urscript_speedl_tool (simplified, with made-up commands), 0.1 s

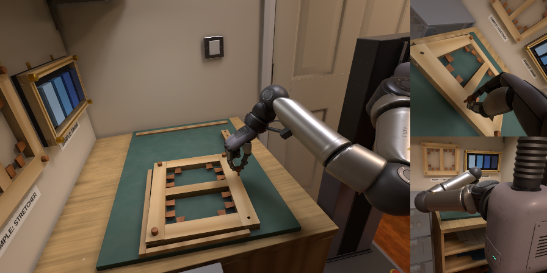R 62 367 509, 0 100 0, -99 0 -16, 3, tips 12 29 105, 13 50 105, 6 38 52, -8 36 47. Base. Camera 449, -4 46 88, 100 8 0

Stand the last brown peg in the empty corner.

speedl(in_tool([0.242, 0.027, 0.004, 0.00, 0.00, 0.00]), a=5)
rq_move(255)
set_thumb([0.000, 0.000, 0.000])
set_index([0.000, 0.000, 0.000])
set_middle([0.000, 0.000, 0.000])
set_ring([0.000, 0.000, 0.000])
set_base([0.000, 0.000, 0.00])
